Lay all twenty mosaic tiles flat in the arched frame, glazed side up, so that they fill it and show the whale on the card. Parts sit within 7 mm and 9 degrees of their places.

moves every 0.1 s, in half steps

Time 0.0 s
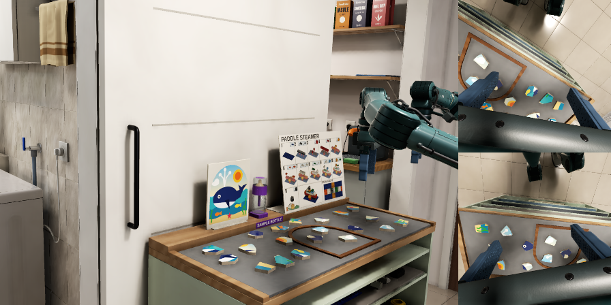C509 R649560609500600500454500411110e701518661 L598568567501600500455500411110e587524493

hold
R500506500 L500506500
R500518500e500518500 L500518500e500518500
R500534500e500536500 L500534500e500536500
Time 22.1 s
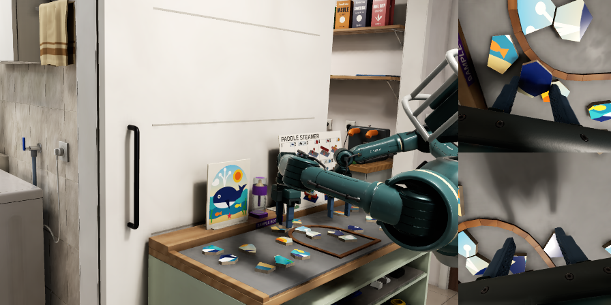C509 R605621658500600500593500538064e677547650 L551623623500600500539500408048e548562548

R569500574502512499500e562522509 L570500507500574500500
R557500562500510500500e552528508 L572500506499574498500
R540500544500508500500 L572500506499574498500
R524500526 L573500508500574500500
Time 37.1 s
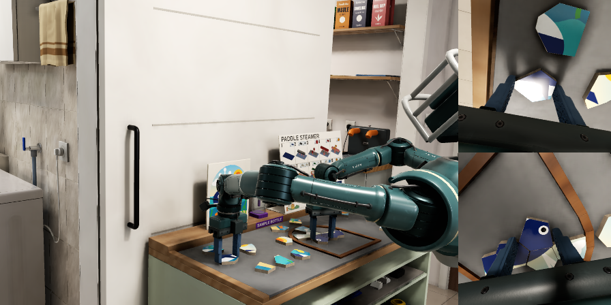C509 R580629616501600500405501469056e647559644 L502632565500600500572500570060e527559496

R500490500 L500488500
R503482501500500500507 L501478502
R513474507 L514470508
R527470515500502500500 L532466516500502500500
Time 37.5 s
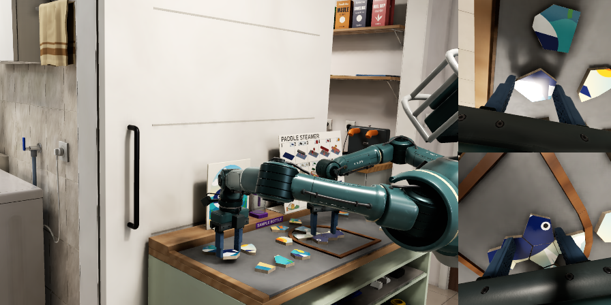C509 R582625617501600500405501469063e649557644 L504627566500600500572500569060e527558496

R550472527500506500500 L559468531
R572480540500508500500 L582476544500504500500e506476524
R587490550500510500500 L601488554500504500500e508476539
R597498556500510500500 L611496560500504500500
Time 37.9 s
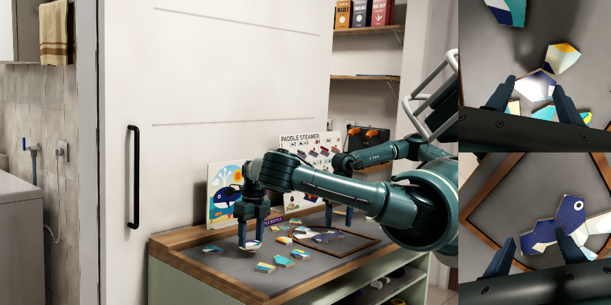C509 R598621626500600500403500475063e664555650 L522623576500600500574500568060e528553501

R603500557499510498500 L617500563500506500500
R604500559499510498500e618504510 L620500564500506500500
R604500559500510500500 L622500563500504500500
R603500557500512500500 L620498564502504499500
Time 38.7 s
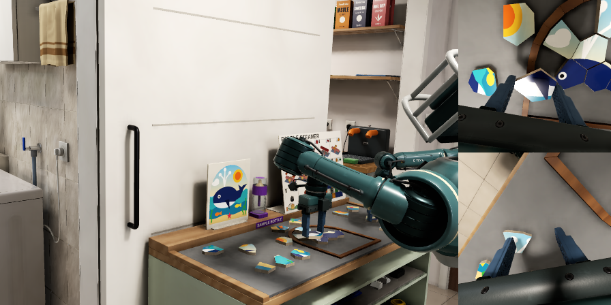C509 R640623649500600500401500489063e712562648 L573623602500600499579500562060e541549534

R551514529 L604508554
R530512517499504498500 L584514545502504499500
R513506507 L558514530
R504502503 L536512519
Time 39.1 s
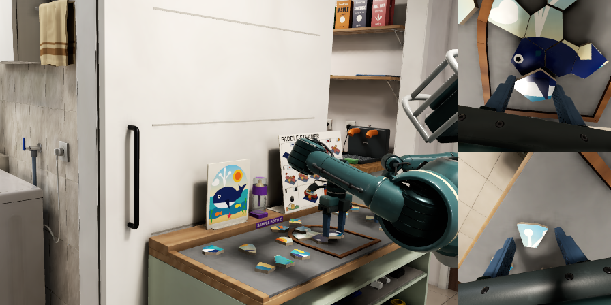C509 R646625653501600499400501492063e719565645 L588625610500600500580500560060e551551548

L515506510
L504502503
hold
hold
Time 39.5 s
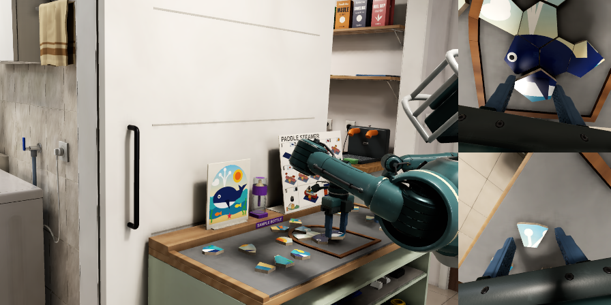C509 R646625653501600500400501492063e719565645 L590626611500600500580500560060e552551549

R500508500 L499506498
R502516499 L500514496
R502518499 L500518496
R500518500501500502500 L501516497
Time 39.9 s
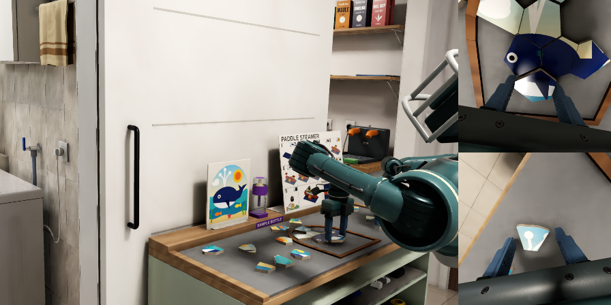C509 R646628653501600500400501492063e719566645 L590629611500600500580500560060e552552549

R500516500 L500512500
R500512500 L498508501
R500506500
R500504500500500500483 L498500501500500500510
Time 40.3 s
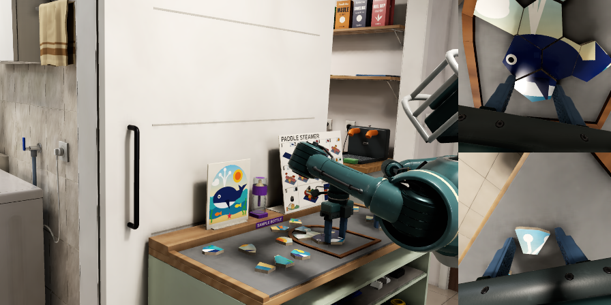C509 R646630653500600500400500492063e720566645 L590630611500600500580500560060e552553550

L498500501500500500505
L500500500
hold
hold
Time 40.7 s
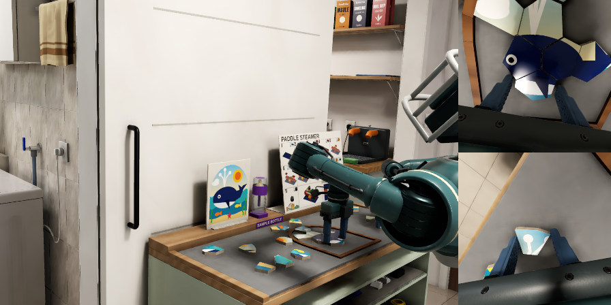C509 R646630653500600500400500492050e720566645 L590630611500600500580500560065e552553550

hold
R500498500 L500498500
R500490500 L500490500
R497478499 L499482498
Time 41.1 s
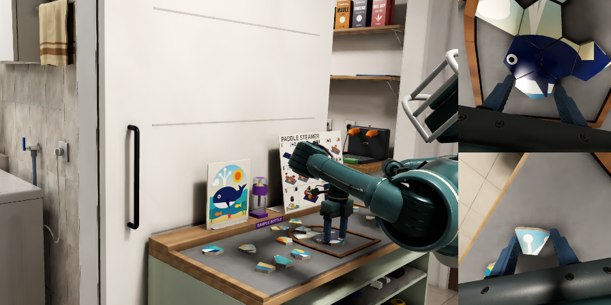C509 R646629653500600500400500492050e720566645 L590629611500600500580500560065e552553549

R485470497500506500500 L491474491500498500500
R468466492500516500500e468480513 L479470479500494500500
R444470485500528500500e445470521 L461472462500492500500
R422476479500540500500e423466527 L444480449500490500500
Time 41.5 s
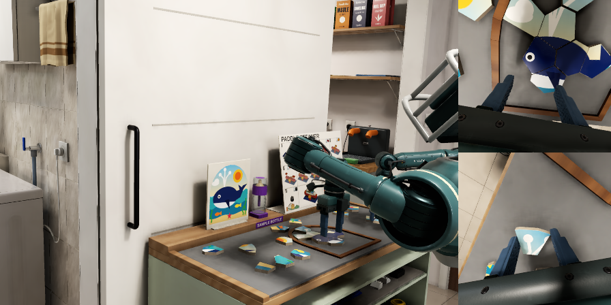C509 R638622650500600500400500507050e714562647 L584623605500600500577500563065e548549544

R404488476500550500500 L430490436500486500500
R390496472500556500500 L423498428500484500500e451484420
R385500470500558500500 L421504425498484501500
R387500469499558503500 L422506426498484501500
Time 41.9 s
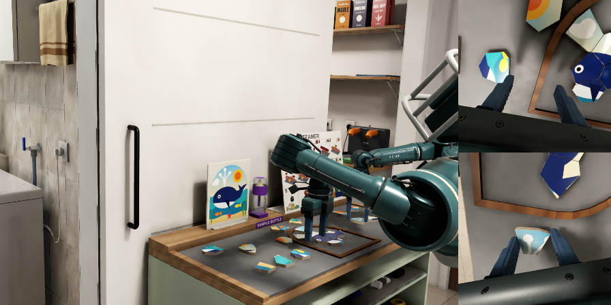C509 R614621645501600500411501546050e690557652 L568623590500600500570500572065e538546527

R388500471499558503500 L432510435500486500500
R386500472501560502500e383486487 L442512445500488500500
R386500472500560500500e384486477 L461514462498492501500
R389500473501558502500 L477512479498496501500
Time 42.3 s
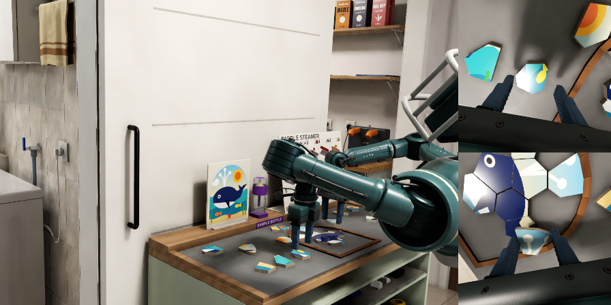C509 R590621639501600500439501579050e665554650 L557626580500600500564500577065e532548513

R389502473501558502500 L490508490
R389504473501558502500
R401510475501550502500
R419514481501542502500
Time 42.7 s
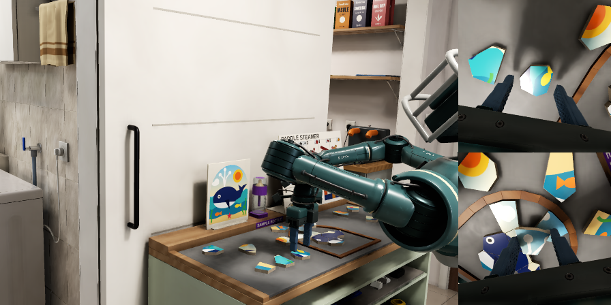C509 R568623633501600500473500596050e643556640 L556626579500600500564500577065e531548512

R446514489501530502500
R467510493501518502500
R486506499501508502500
R496502500
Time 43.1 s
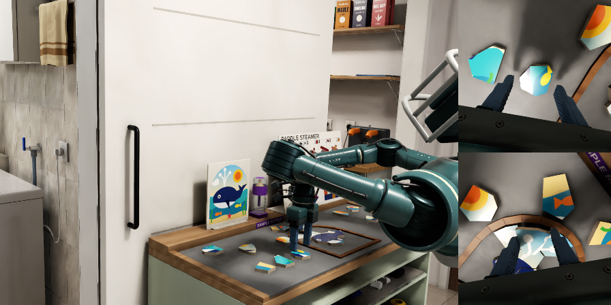C509 R562625631500600500485500599050e635558635 L557626579500600500564500577065e531548512

hold
hold
R497506502500502500500 L500506500
R493514504 L500514500
R495518503500502500500 L500520500
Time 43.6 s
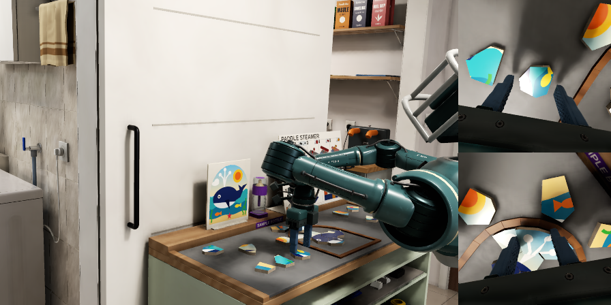C509 R561626632500600500486500599050e634559635 L557628579500600500564500577065e531549512

R499514503 L500518500
R504508500 L500514500
R508504498 L500512500
R508504498 L500508500
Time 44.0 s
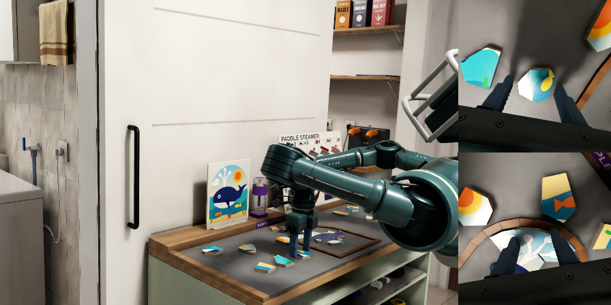C509 R561628632500600500487500599050e635560636 L557631579500600500564500577065e531550513

R503506498499500498510 L500504500500500500483
R500504500499500498506
hold
hold
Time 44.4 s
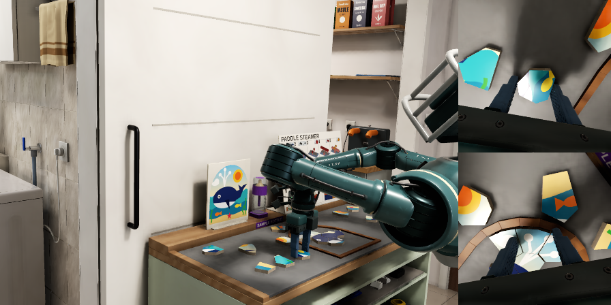C509 R562629632501600500487500599056e635561636 L557631579500600500564500577053e531551513

L500498500
R500492500 L500490500
R503482501500500500504 L501478502500502500500
R511472512500496500500 L509468509500510500500
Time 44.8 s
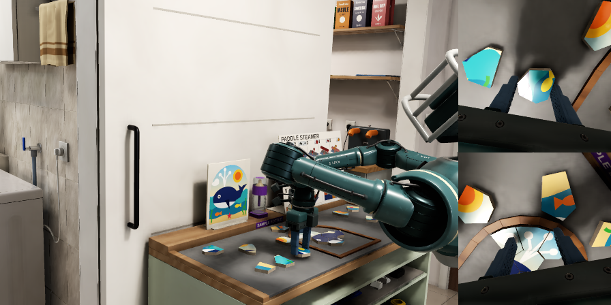C509 R562626632501600500486500599060e635560636 L557628579500600500565500576052e531550513

R522468527500490500500 L519466517500518500500
R539472549500480500500 L535470531500532500500
R556482567500472500500 L549476543500544500500e521488550
R573490585500464500500 L562486557500556500500e528494567
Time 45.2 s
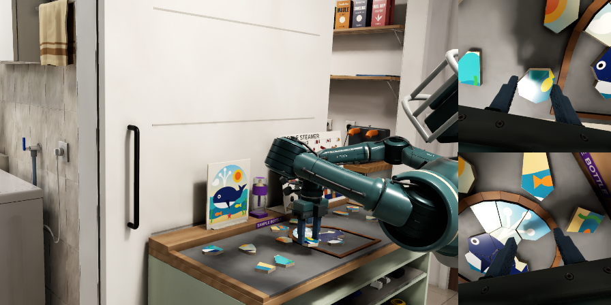C509 R572621643500600500470500595060e643557641 L565623587500600500582500557052e534547519

R579496593500460500500e577496540 L567494563500564500500e533504576
R582498598500458500500e577498535 L570500564500568500500e537512578
R582500598502458499500 L571502566500568500500e540514576
R583500600501458497500 L572500568500568500500e546516575
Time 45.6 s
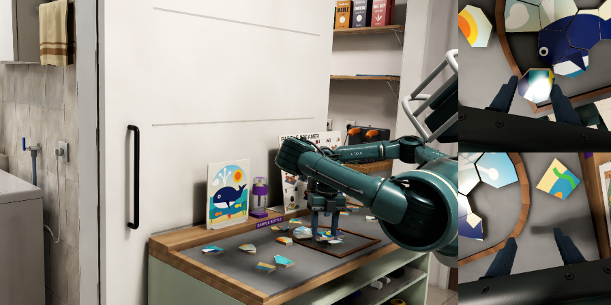C509 R589621664500600500443500582060e660557649 L580623601500600500599500510052e542549536

R582500598499460498500 L570500564500566500500e548518570
R582500598500460500500 L570502564501566497500e553518567
R583500600502458499500 L569504562501566497500e557522565
R583500600502456499500 L563510556500558500500
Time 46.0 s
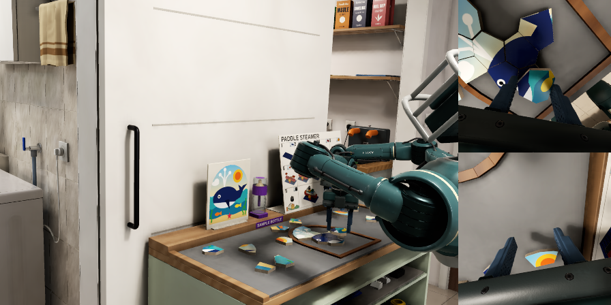C509 R607621685500600500421500561060e673559652 L595623614501600499593499463052e553553551

R582500598502458499500 L551514547501548502500
R581502599501458497500 L534514532502534499500
R581504599501458497500 L520512519502520499500
R572508588502464499500 L509506509500510500500
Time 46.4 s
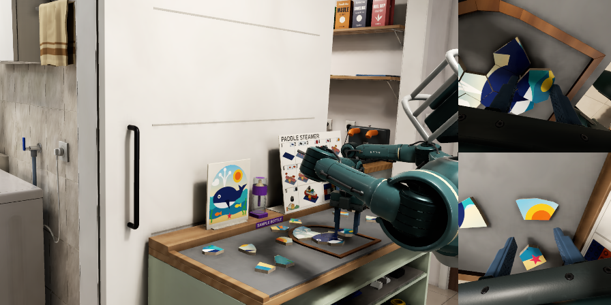C509 R625622705500600499407500536060e677563653 L601626620500600500583500444052e561557558

R558512571502470499500 L504502503
R542514550502478499500 L500500500500500500500
R524512530502486499500
R510506513
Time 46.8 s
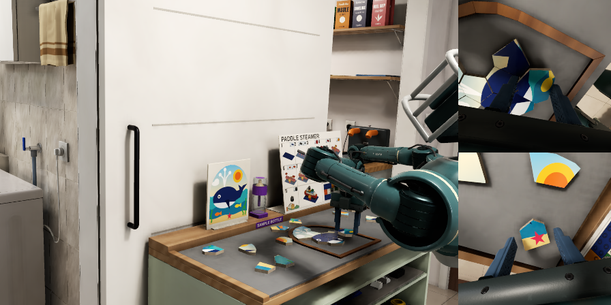C509 R633624715500600500403500522060e675566653 L601626621500600500582500443052e562557558

hold
hold
R500500500
hold
R501502502
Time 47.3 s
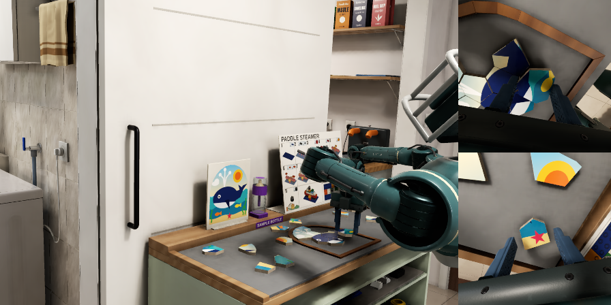C509 R633625715500600500403500522060e675566653 L601626620500600500582500443052e562557558

hold
hold
hold
R501510497 L502508499
R503518496 L503514498
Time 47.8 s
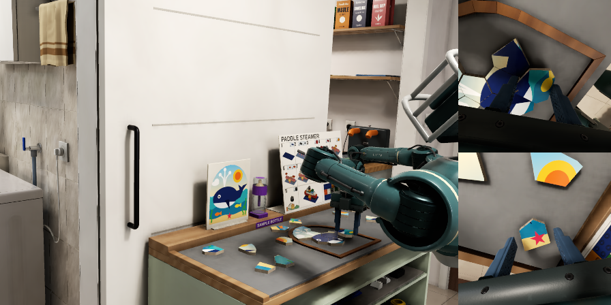C509 R633626715500600500403500522060e675566653 L601627620500600500582500443052e562558558

R503522496 L503518498
R501520497 L500516500
R500514500 L498512501
R500512500 L497506502
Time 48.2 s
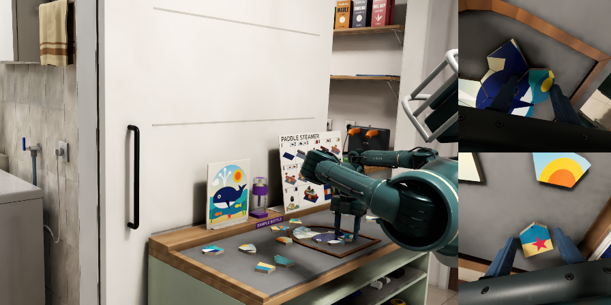C509 R633630714500600500403500522060e676568653 L601630620500600500582500443052e562559558

R498508501
R500504500500500500482 L498502501500500500510
L498502501500500500505
L500500500
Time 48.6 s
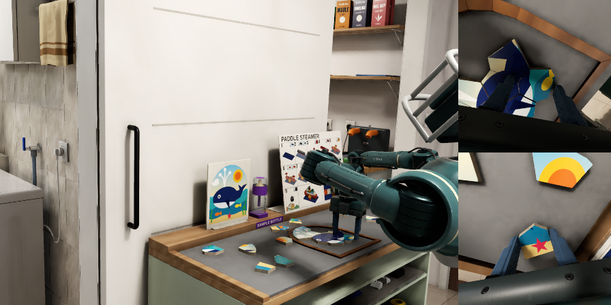C509 R633630714500600500403500522047e676569653 L601630621500600500582500443062e561560559

hold
R500498500 L500498500
R500490500 L500492500
R499478498 L499482498500500500505
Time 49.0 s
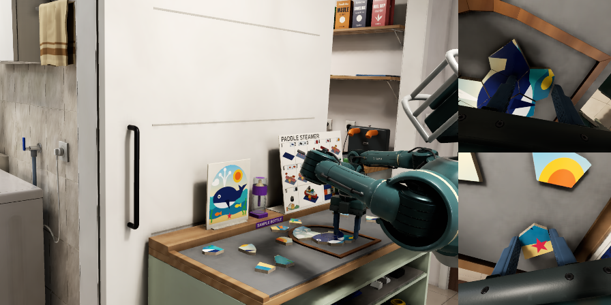C509 R633629714500600500403500522046e676568653 L601629620500600500582500443057e561559558

R496470484500508500500 L489472488
R490466466500520500500 L473468476500498500500
R482470439498538501500 L452472458500496500500
R475476413498554501500e551468497 L435480440500494500500
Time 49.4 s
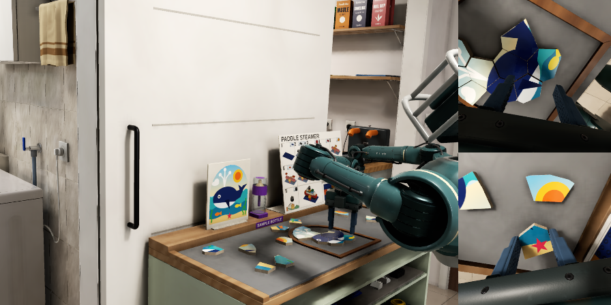C509 R630623705501600500409500541046e682564653 L594623614500600500583500445062e556555553

R467486392498566501500e550474495 L416490423500492500500
R464494378499574503500e539480496 L408498414500490500500
R464498374498578501500e528488496 L405500411500490500500
R463500372497580502500e514488497 L405500411498492501500
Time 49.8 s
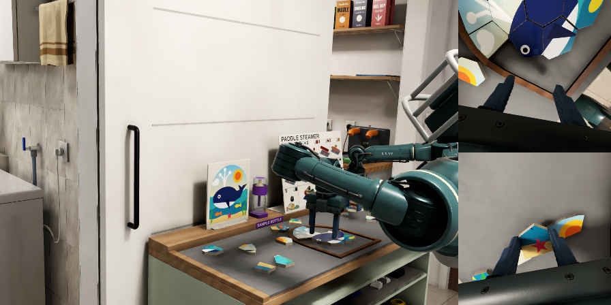C509 R623621680501600501443500582046e691559652 L575623596500600501587500451062e540553534

R461500373497580502500 L403500412498492501500
R462500370498580501500 L402500410498490501500
R463500372498580501500 L402502410499490498500e466500386
R463500372498580501500 L402502410497490499500e474504384
